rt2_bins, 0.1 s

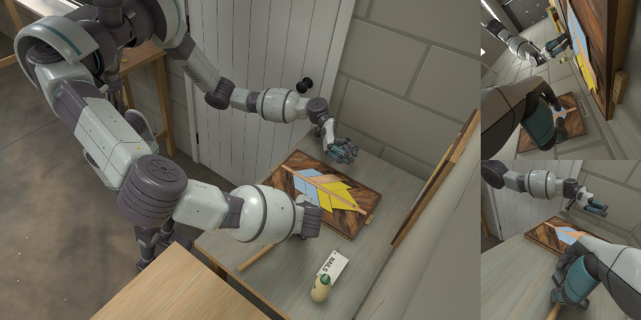R 679 -47 883, -23 4 -97, 11 99 1, 48, tips 22 22 153, 33 90 154, 9 91 154. L 811 234 991, 98 -18 -12, 16 98 -15, 6, tips 24 -39 133, 26 -77 135, 9 -54 92. Base. Camera 787 -750 1897, -27 63 -73, 90 43 3

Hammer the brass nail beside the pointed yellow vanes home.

0 128 128 128 128 128 128 146 127 129 128 128 128 128 128 128 128 128 128 128 128 128 128 242 128 128 128 128 128 128 128 128 128 128 128 128
